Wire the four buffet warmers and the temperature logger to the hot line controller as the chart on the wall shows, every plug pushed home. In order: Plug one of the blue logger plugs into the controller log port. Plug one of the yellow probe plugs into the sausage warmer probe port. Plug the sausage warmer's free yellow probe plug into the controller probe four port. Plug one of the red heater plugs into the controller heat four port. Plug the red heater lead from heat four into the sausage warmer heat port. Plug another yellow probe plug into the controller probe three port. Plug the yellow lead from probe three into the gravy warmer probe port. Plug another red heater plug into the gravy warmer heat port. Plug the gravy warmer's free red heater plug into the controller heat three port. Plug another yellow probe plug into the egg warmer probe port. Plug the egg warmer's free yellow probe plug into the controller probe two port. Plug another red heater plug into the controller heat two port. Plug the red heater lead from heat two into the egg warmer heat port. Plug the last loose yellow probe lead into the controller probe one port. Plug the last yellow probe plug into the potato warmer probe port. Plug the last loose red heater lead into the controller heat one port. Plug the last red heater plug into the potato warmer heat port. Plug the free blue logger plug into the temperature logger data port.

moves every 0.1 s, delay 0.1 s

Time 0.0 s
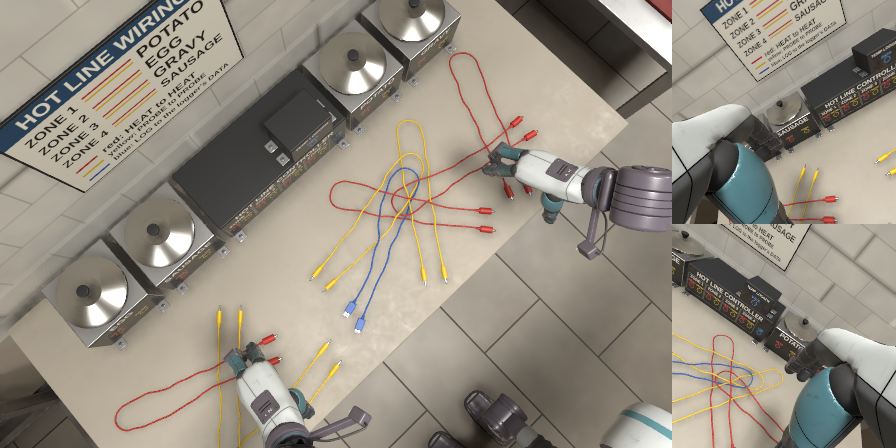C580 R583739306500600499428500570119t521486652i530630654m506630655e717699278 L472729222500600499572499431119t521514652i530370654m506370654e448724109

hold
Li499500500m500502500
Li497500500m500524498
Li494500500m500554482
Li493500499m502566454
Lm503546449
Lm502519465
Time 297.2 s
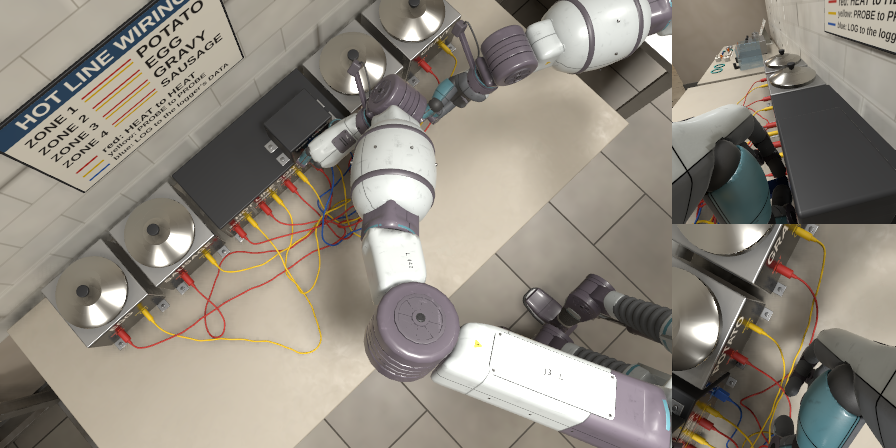C580 R539772352425545451528588537014t524534633i526583635m509554593e684723393 L486777341469592524567504574004t525459632i526425637m509444578e523687243

Lt501507501i499494499m500500502
Lt501511502i499491499m500501507
Lt500512503i499493499m500502509
Lt500510501i500497499m500501509
Lt500507501m500500507
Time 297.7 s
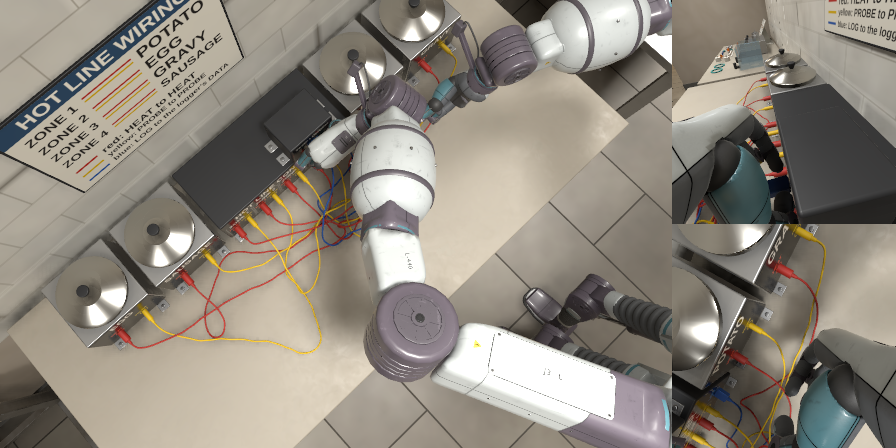C580 R539772352425545450528588537014t524534633i526583635m509554593e684723393 L486777341469592524568504574017t524468633i525416636m509445585e523687243

hold
Lt501501500m500500503
hold
Lt502499499
Lt502498499
Lt502497499
hold
Lt502498500
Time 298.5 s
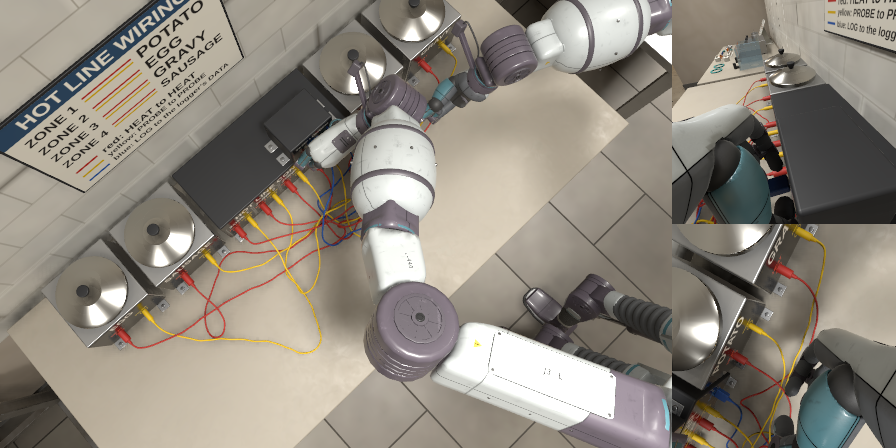C580 R539772352425545451528588537014t524534633i526583635m509554593e684723393 L486777341469592524568504574019t524471632i526416635m509446593e523687243

hold
L499500501t502499501
Lt501499502
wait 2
L499501500t502500501
L500501500
L501499500
L501498499
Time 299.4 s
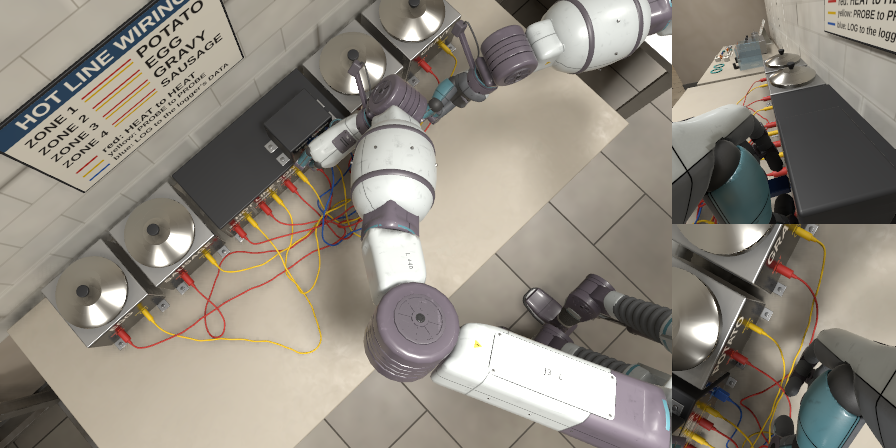C580 R539772352425545450528588537014t524534633i526583635m509554593e684723393 L486777341469592524568504574017t524469634i526416635m509446593e523687243

L504492497
L508486494t501501500
L509482493t500500499
L508484493t499499499
L505489496t499498499
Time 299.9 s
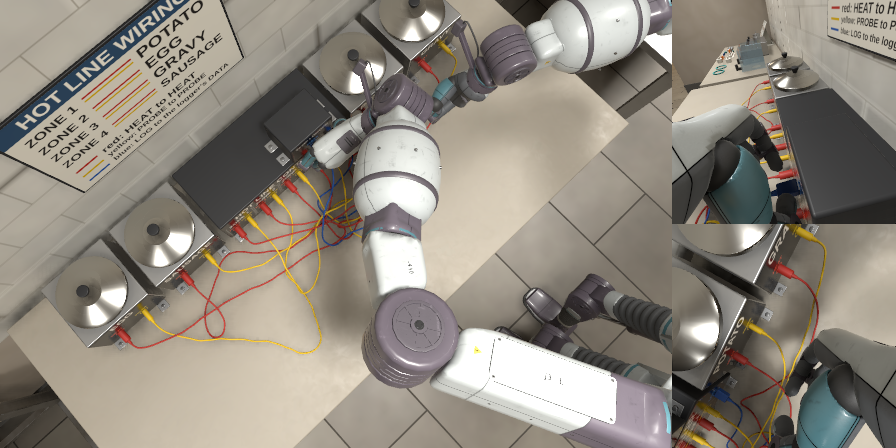C580 R539772352425545450528588537014t524534633i526583635m509554593e684723393 L489772339469592524568504574018t525469634i526416635m509446593e522684241

hold
hold
hold
R501500500501500500500t500499500i500501500 L500500498500500499500t500501500i500499500
R509500500502500499500t500496500i500504500 L502498488503501496500t499504500i499496500
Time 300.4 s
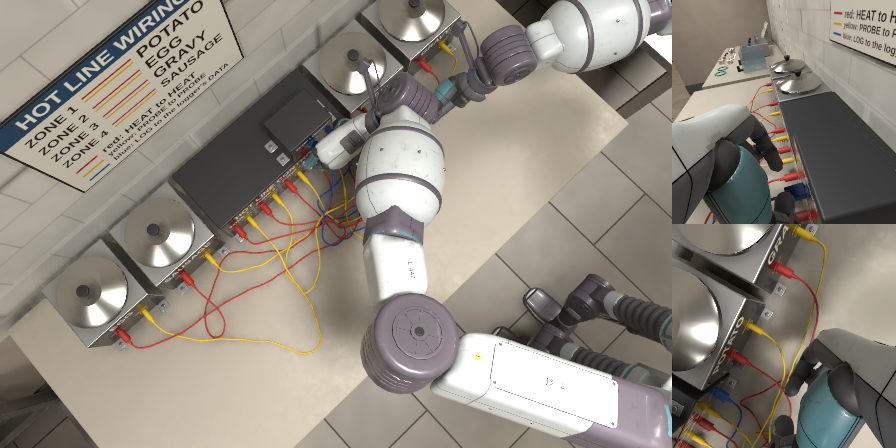C580 R539772352425545450528588537014t524534633i526583635m509554593e684723393 L490769338469592524567504574016t525467633i526416635m509446593e522683239

R519501499503500498500t500492501i499507500 L503497476507503492500t500508500i499493500e490493460
R531502499504500497500t500491500i499508500 L505497461512506486500t500507501i499493500e486490432
R539503498506500496500t500494500 L508497452515507481500t500504500e487495412
R544503499507500495500 L509500445516508478500e492504402
R544502499507499494500 L509502445516509478500t500501500e500510401
